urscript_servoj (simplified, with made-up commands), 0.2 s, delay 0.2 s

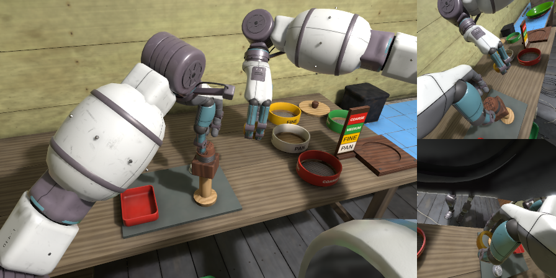R joints 124 1 -90 60 127 -102 -105, 706 175 199, 0 0 -100, -98 21 0, 49, tips 22 23 153, 30 91 155, 5 92 154. L joints 64 58 -11 128 66 -92 23, 621 311 223, -1 0 -100, -94 34 1, 54, tips 21 -21 153, 30 -95 155, 6 -95 154. Torso joints 373. Base. Camera 50 324 622, 82 -3 -58, -2 -100 1
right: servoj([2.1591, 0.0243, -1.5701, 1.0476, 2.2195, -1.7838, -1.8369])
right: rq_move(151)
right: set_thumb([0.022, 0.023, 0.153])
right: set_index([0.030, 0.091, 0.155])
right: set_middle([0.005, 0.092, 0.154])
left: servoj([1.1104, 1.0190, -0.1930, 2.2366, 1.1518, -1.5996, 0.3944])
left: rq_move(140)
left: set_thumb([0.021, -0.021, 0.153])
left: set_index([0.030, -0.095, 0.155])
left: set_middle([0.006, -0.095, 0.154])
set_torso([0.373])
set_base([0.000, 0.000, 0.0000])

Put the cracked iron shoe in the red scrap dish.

right: servoj([2.1611, 0.0247, -1.5691, 1.0488, 2.2204, -1.7846, -1.8354])
right: rq_move(182)
right: set_thumb([0.024, 0.054, 0.146])
right: set_index([0.030, 0.071, 0.150])
right: set_middle([0.006, 0.081, 0.150])
left: servoj([1.0611, 1.0201, -0.1829, 2.2444, 1.1282, -1.5703, 0.3868])
left: rq_move(163)
left: set_thumb([0.022, -0.030, 0.152])
left: set_index([0.030, -0.087, 0.154])
left: set_middle([0.006, -0.091, 0.154])
set_base([0.000, 0.000, 0.0004])
